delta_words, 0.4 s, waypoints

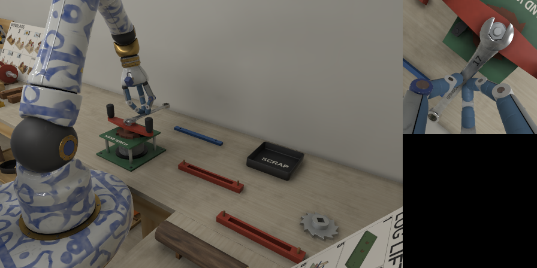R -184 397 936, 19 97 -12, -86 23 45, 4, tips 0 -20 146, 3 1 145, -7 0 145. Base. Camera 517, 1 46 89, 100 -3 0

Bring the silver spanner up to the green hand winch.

R left 29 up 1 away 5 ccw 18 open 11t500522489i477487480m526489479 B500500500
